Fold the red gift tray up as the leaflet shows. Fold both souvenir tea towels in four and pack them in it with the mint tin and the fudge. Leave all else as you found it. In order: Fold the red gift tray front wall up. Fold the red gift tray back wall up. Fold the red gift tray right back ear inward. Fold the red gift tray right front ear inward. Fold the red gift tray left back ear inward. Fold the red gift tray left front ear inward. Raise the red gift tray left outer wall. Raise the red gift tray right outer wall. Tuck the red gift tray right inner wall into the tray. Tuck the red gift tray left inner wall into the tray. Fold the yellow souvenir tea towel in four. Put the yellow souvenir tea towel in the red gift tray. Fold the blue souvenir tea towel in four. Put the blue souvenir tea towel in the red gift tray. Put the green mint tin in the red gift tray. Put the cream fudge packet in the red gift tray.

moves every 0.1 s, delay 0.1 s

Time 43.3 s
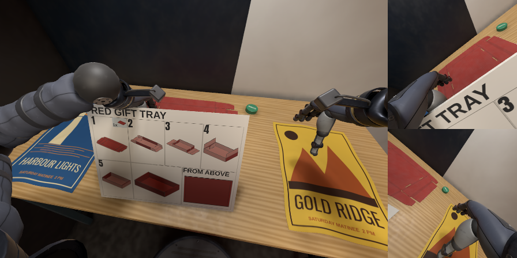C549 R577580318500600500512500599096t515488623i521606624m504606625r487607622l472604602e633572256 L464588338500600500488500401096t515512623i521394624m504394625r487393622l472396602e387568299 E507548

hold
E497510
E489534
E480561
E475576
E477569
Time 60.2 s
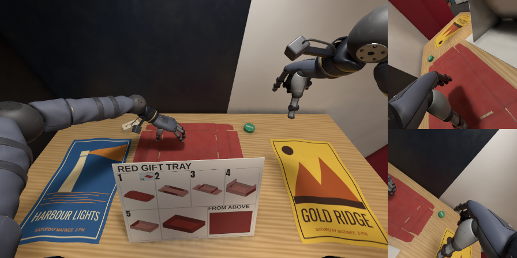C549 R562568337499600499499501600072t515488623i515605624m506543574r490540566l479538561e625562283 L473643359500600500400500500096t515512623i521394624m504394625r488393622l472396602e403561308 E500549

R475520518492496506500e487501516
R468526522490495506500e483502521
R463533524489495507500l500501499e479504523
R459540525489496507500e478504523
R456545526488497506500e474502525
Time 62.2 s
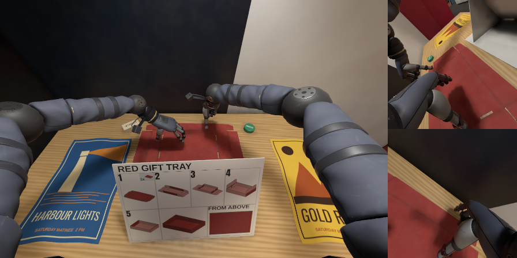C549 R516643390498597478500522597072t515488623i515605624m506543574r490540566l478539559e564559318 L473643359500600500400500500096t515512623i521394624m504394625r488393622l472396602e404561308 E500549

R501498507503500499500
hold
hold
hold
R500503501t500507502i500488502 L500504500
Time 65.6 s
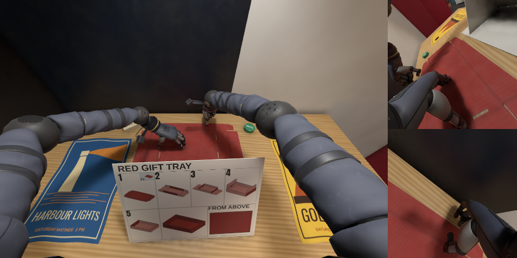C549 R517654398500598483500517598024t516520606i516574608m506543574r490540566l479539560e551568317 L473656359501600500400501501096t515512623i521394624m504394626r488393622l472396602e407571308 E500549

Re492492500
Lm499498499
hold
hold
hold
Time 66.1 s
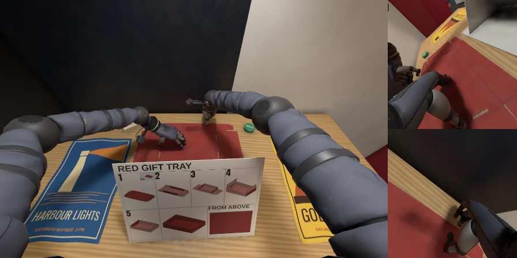C549 R517654398500598483500517598024t516520606i516574608m506543574r490540566l479539560e548565318 L473657359501600500400501501096t515512623i521394624m504393625r487393622l472396602e407571308 E500549

R500504500501500500500
R500507499503500500500
R500509498503500500500
R501508499503500500500 Lm500499501
R501509499503500500500
R500508500503500500500e503506500
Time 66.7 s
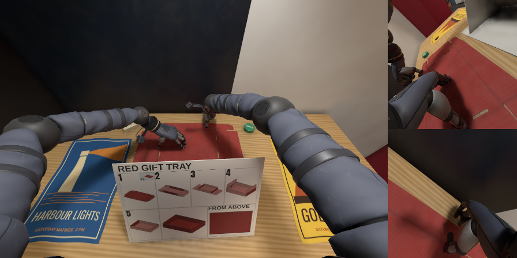C549 R517657397500599487500513599024t516520606i516574608m506543574r490540566l479539560e549565318 L473657359501600500400501501096t515512623i521394624m504393625r488393622l472396602e407571308 E500549

R500506500e504506499
R500504500e503505499
R500503500e502505499
R501503500
R501502501 Lm499499500
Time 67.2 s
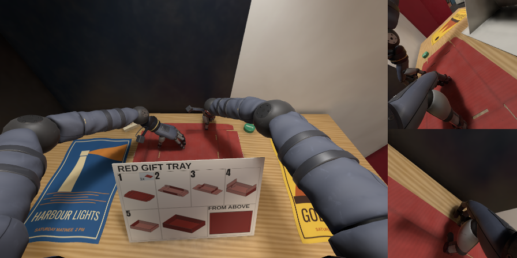C549 R517660397500599489500511599024t516520606i516574608m506543574r490540566l479539560e550568317 L473656359501600500400501500096t515512623i521394624m504393626r487393622l472396602e407571308 E500549

R500502501
hold
R500501500
hold
hold
R500501499e503501500 Lm499500500
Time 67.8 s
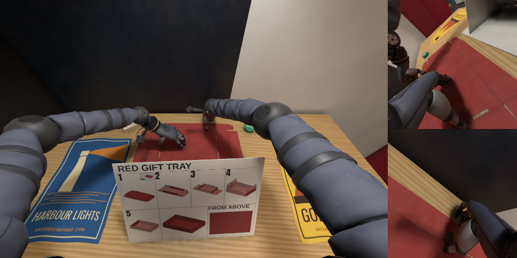C549 R517660398500599489500511599024t516520606i516574608m506543574r490540566l479539560e550569317 L473656359501600500400501500096t515512623i521394624m504393625r488393622l472396602e407571308 E500549

Re506503499 Lm500500499
R501502499 Lm500500499
Lm500499500
Lm500500501
hold
hold
